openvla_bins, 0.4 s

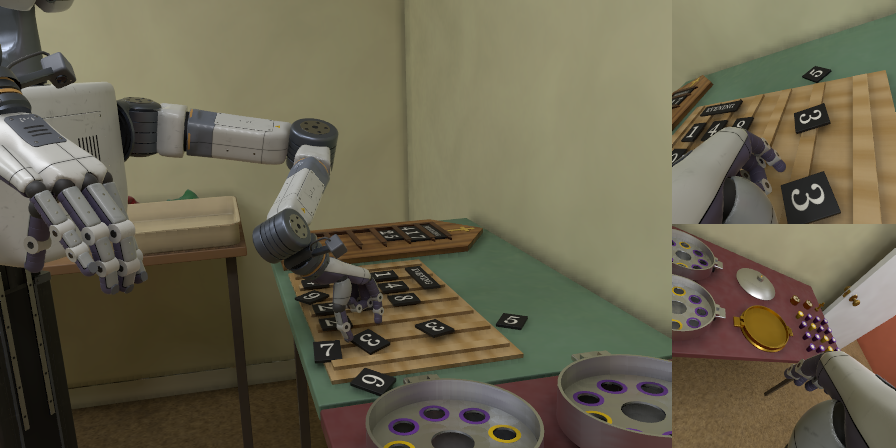R -225 37 569, 5 97 25, 90 6 -43, 96, tips 15 -12 123, 21 106 124, 4 106 125, -13 107 122, -28 104 102. L 47 173 1110, 25 95 16, -70 29 -65, 39, tips 15 -10 125, 15 -84 126, 6 -43 74, -10 -40 66, -22 -39 59. Base. Camera 488, -5 -97 -25

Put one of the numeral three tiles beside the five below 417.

128 128 128 128 128 128 255 128 128 128 128 128 128 128 128 128 128 128 128 128 128 128 128 139 130 130 128 128 102 128 128 128 128 128 128 128 128 128 128 128 128 128 128 128 128 128 128
